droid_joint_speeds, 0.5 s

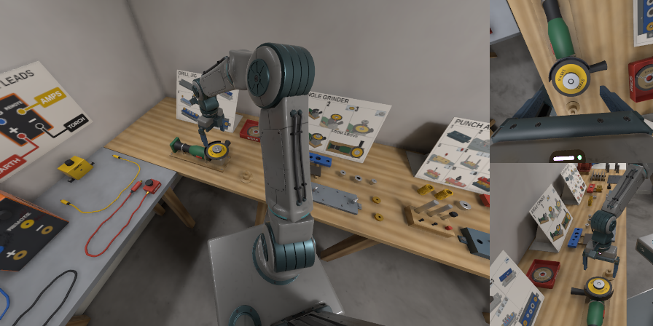R joints 8 28 27 96 -15 59 161, 567 112 194, 0 0 -100, 68 -73 0, 110. Torso joints 546. Camera -4 130 700, 60 -17 -79, -27 -96 0

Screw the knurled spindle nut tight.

[0.01, 0.00, 0.01, -0.01, 0.00, 0.01, 0.00, 0.00, 0.000]
